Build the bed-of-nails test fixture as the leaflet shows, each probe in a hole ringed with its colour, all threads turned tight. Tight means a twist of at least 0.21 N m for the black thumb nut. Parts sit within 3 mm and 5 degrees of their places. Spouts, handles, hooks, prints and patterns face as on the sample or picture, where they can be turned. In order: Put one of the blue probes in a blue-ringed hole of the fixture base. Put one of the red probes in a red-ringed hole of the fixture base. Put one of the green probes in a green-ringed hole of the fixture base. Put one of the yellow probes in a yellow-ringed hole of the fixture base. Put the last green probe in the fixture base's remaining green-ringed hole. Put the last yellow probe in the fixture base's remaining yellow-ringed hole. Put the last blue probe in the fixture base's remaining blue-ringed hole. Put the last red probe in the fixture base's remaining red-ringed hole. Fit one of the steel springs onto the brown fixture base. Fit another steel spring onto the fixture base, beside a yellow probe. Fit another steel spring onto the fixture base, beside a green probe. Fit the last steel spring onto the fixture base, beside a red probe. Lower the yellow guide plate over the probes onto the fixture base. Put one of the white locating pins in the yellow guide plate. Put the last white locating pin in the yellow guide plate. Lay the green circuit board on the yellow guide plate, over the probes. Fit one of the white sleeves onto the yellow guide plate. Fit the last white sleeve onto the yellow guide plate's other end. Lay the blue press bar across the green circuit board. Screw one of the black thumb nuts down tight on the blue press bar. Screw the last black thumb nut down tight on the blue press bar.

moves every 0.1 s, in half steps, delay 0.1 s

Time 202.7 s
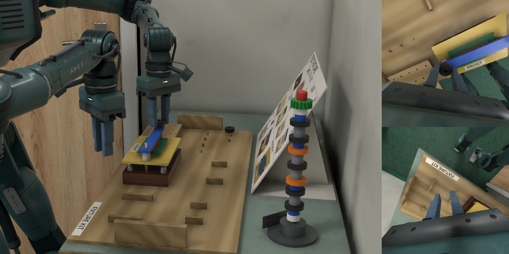C518 R455604520501600500441500581023e419561455 L479614597500600500424500435030e459547668

L500500500500510500500
hold
hold
hold
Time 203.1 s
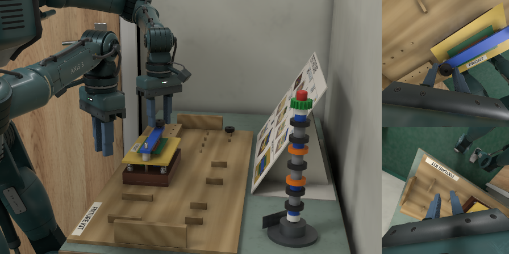C518 R455604520501600500441500581023e419561455 L479615597500600500420500440036e459547668

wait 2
L500500500500454500500e500500500
L500500500500408500500
L500500500500392500500
L500502500500392500500
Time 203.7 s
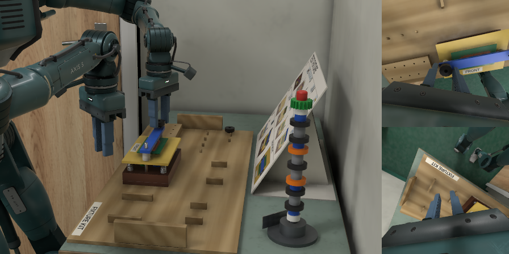C518 R455604520501600500441500581023e419561455 L479615597500600500463500407036e458548668

L500500500500390500500
L500500500500390500500
L500500500502392500500e498508500
L500500500502392500500
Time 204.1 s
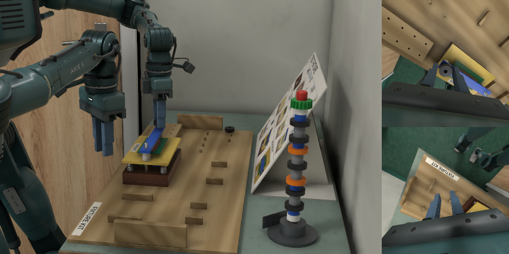C518 R455604520501600500441500581023e419561455 L479615597500600500544500410036e457551669

L500500500500390500500
L500500500500392500500
L500500500500392500500
L500502498500390500500
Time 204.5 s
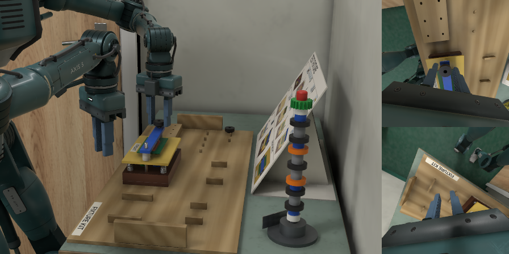C518 R455604520501600500441500581023e419561455 L479615597500600500596500471036e456554668

L500500500500390500500e496510498
L500500500500392500500
L500500500500392500500
L500500500500390500500
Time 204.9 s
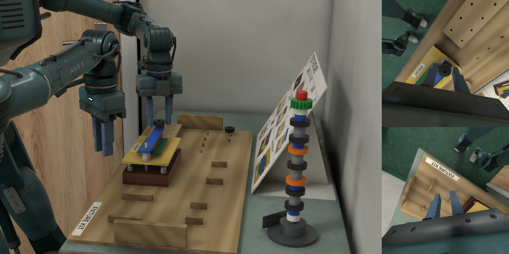C518 R455604520501600500441500581023e419561455 L479615597500600500586500552036e455558668

L500500500500390500500
L500500498500392500500
L500500500500392500500e496514496
L500500500500392500500
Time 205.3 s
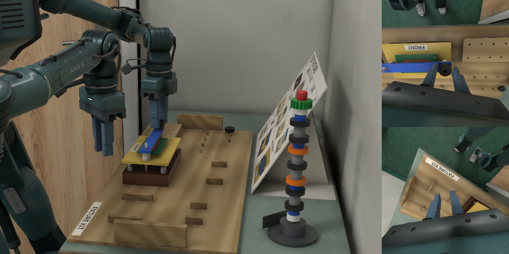C518 R455605520501600500441500581023e419561455 L479615597500600500520500598036e453561668

L500500500500392500500
L500500500500392500500
L500500500500392500500
L500500498500392500500e494516494
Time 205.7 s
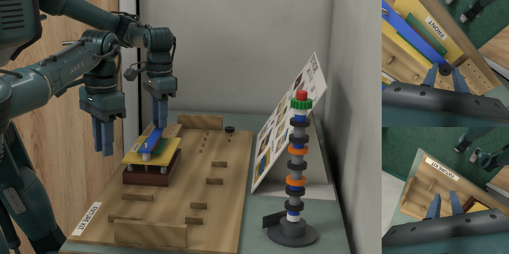C518 R455604520501600500441500581023e419561455 L479615597500600500441500581036e451566667

L500500500500392500500
L500500500500394500500
L500502500500420500500
L500500500500450500484
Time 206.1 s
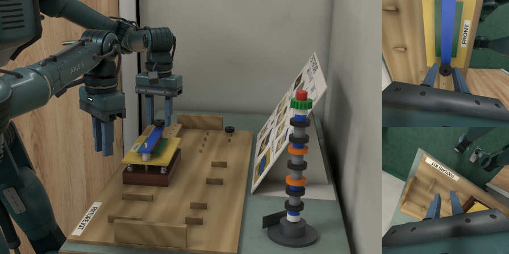C518 R455604520501600500441500581023e419561455 L479615597500600500402500520036e449570665

L500500500500472500500
L500500500500486500500
hold
hold
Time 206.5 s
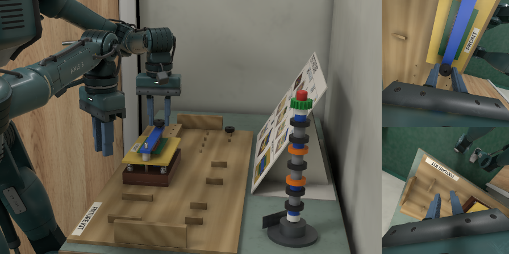C518 R455604520501600500441500581023e419561455 L479615597500600500400500506029e449571665

L500500500500546498500
L500500500500592498500e510476510
L500500500500608500500
L500500500500608500500
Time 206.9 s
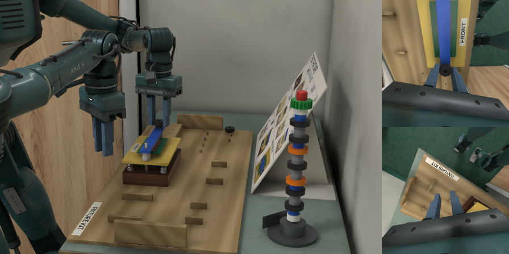C518 R455604520501600500441500581023e419561455 L479615597500600500424500565029e451567666

L500500500500608500500
L500500500500610500500
L500500500500608500500e510476506
L500500500500608500500
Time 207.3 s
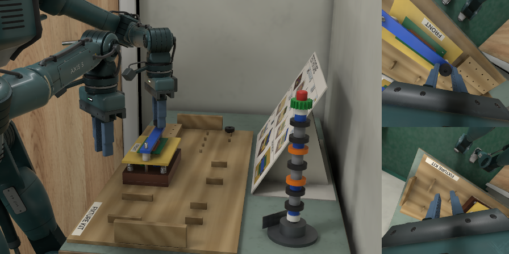C518 R455604520501600500441500581023e419561455 L479615597500600500487500599029e453563667

L500500500500608500500
L500500502500610500500
L500500502500610500500
L500500502500608500500e508478504
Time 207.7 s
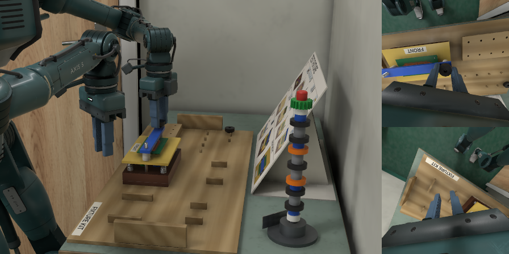C518 R455604520501600500441500581023e419561455 L479615597500600500572500570029e454559668

L500500502500610500500
L500500502500610500500
L500500502500608500500
L500500502500608500500
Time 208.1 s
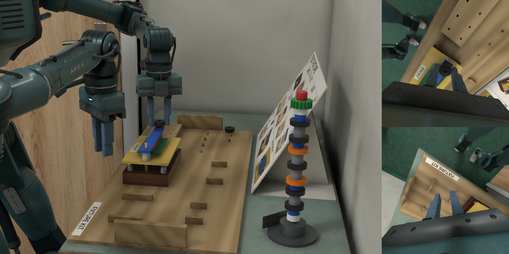C518 R455604520501600500441500581023e419561455 L479615597500600500600500503029e456555668

L500500502500608500500
L500500502500610500500e506480502
L502500502500610500500
L502500502502608500500
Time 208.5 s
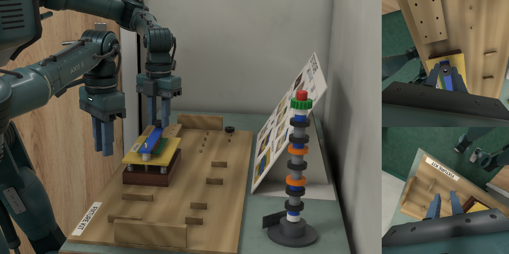C518 R455604520501600500441500581023e419561455 L479615597500600499570500429029e457552668

L502500502500608498500
L502500502500608500500
L502500502502608500500
L502500502500608498500e506480500
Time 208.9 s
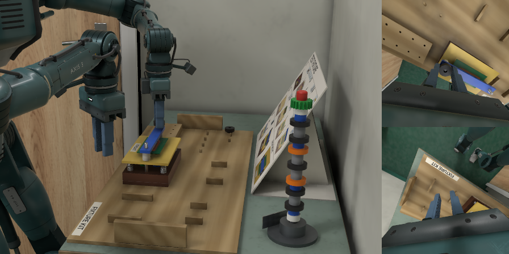C518 R455604520501600500441500581023e419561455 L479615597500600500495500400029e458550668

L502500502500608498500
L502500502500604500500
L502500502500580500500
L502500502500550498510
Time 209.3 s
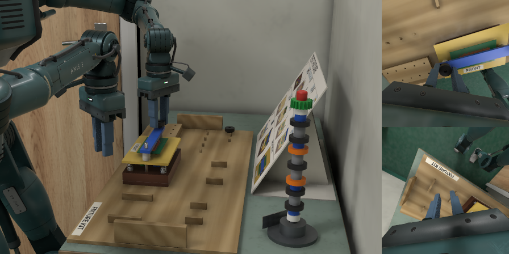C518 R455604520501600500441500581023e419561455 L479615597500600500429500429029e459546668

L502500502500528500507
L500500500500512500500
L500500500500504500500
hold
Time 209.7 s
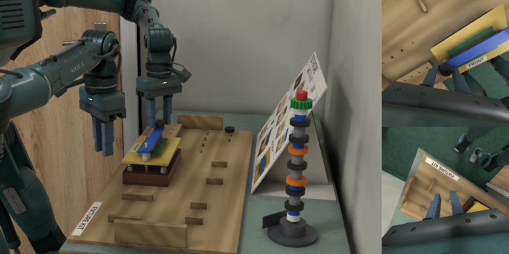C518 R455604520501600500441500581023e419561455 L479615597500600500420500440036e459546668

L500500500500500500500
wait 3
L500500500500454500500
L500500500500408500500
L500500500500392500500
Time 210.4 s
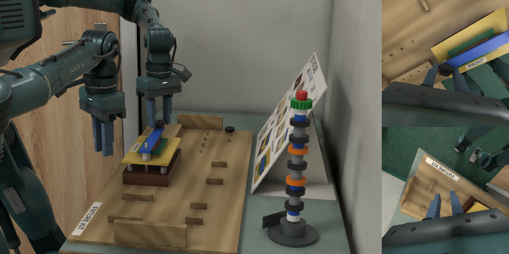C518 R455604520501600500441500581023e419561455 L479615597500600500437500422036e458548668

L500500500500392500500
L500500500500392500500e498506500
L500500500500392500500
L500500500500390500500
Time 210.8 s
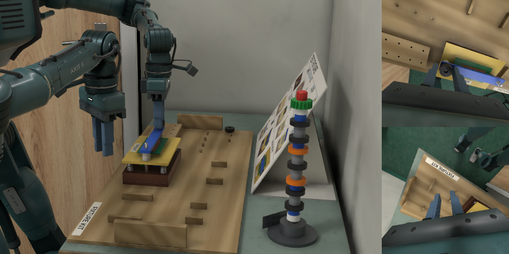C518 R455604520501600500441500581023e419561455 L479615597500600500515500401036e457550669

L500502500500392500500
L500500500500390500500
L500500498500392500500
L500500498500394500500
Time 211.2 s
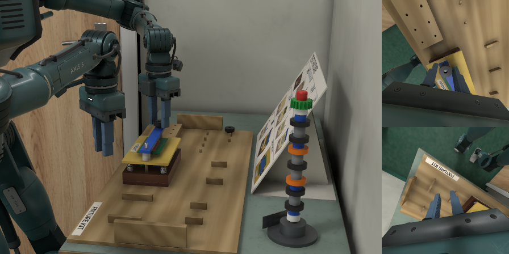C518 R455604520501600500441500581023e419561455 L479615597500600500583499444036e456554669

L500500500500390502500e498508498
L500500500500390500500
L500500500500392500500
L500500500500390500500
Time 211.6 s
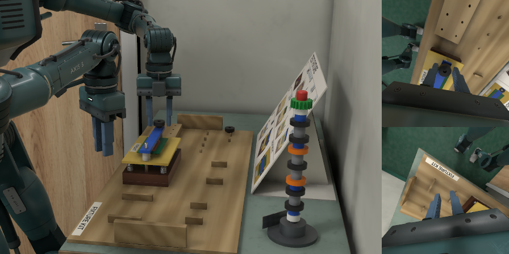C518 R455604520501600500441500581023e419561455 L479615597500600500597500523036e455556668

L500500500500392500500
L500500500500392500500
L500500498500390500500
L500500500500390500500e494516496
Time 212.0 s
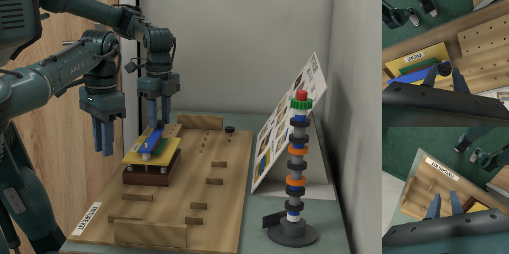C518 R455604520501600500441500581023e419561455 L479615597500600500538500592036e454561668

L500500500500392500500
L500500500500392500500
L500500500500392500500
L500500500500392500500e494516496
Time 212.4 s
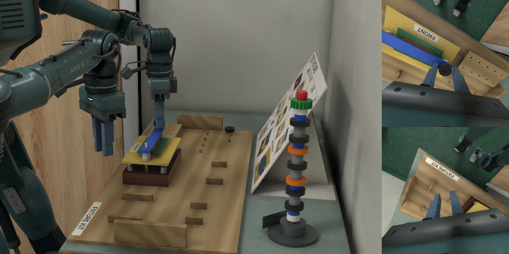C518 R455604520501600500441500581023e419561455 L479615597500600500468500595036e452565667

L500502500500392500500
L500500500500392500500
L500500500500396500500
L500500500500420500500
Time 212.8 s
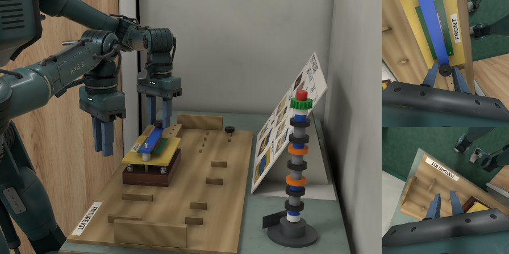C518 R455604520501600500441500581023e419561455 L479615597500600500409500541036e450569665

L500500498500450500484
L500500500500472498500e500500500
L500500500500488498500
L502500500500496500500
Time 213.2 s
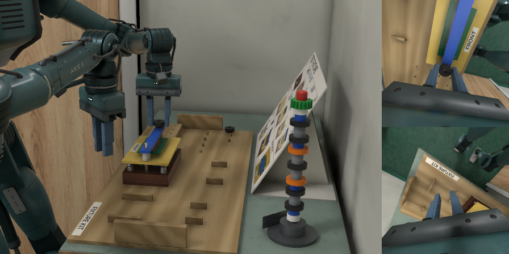C518 R455604520501600500441500581023e419561455 L479615597500600500400500507029e449570665

hold
hold
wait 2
L500500500500546500500
L500500500500592500500
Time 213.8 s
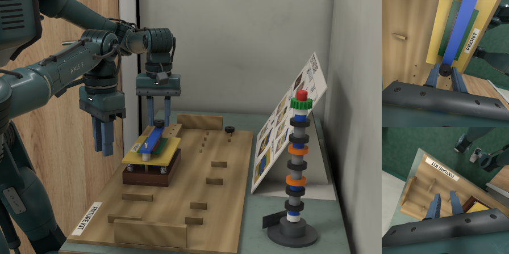C518 R455604520501600500441500581023e419561455 L479615597500600500401500510029e450570665

L500500500500608500500
L502500502500608500500
L502500502500610500500e510474508
L502500502500608500500
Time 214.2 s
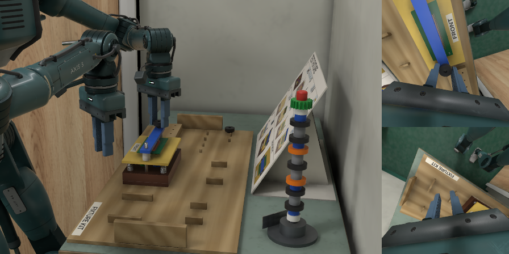C518 R455604520501600500441500581023e419561455 L479615597500600500439500580029e452565667

L502500502500610500500
L502500502500608500500
L502500502500608500500
L502500502500608500500e510476504
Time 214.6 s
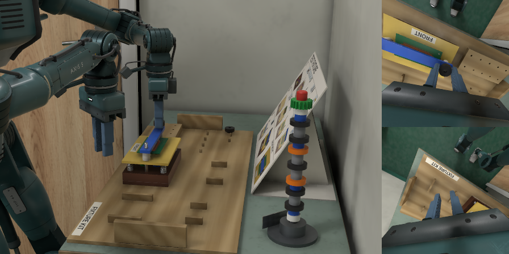C518 R455604520501600500441500581023e419561455 L479615597500600500518500598029e453561667

L502500502500608500500
L502502502500610500500
L502502502500608500500
L502502502500608500500
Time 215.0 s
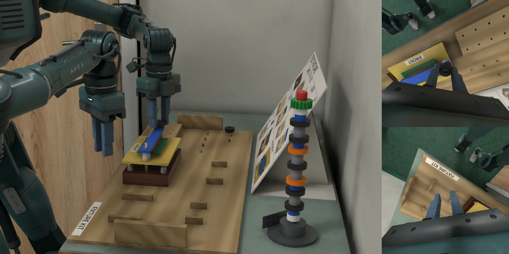C518 R455604520501600500441500581023e419561455 L479615597500600500585500553029e455557668

L500502502500610500500
L500502502500608500500e506480502
L500502502500610500500
L500502502500610500500
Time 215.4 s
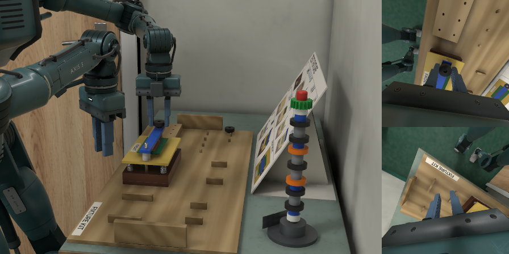C518 R456604520501600500441500581023e419561455 L479615597500600500596500473029e456553668

L500502502500608500500
L500502502500610500500
L500502502500608500500
L500502502500608500500
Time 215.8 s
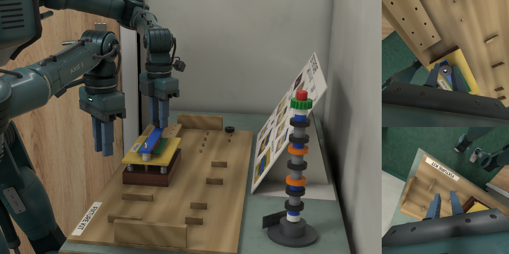C518 R455605520501600500441500581023e419561455 L479615597500600500545500411029e457551668

L500502502500608500500e506482500
L500502502500610500500
L500502502500610500500
L500502502500606500500
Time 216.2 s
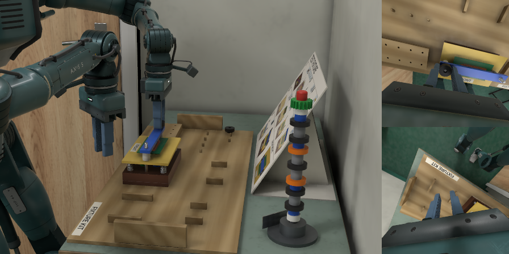C518 R455605520501600500441500581023e419561455 L479615597500600500464500407029e458548668

L500502502500578500500
L500502502500550500510
L500502502500528500507
L500500502500514500500
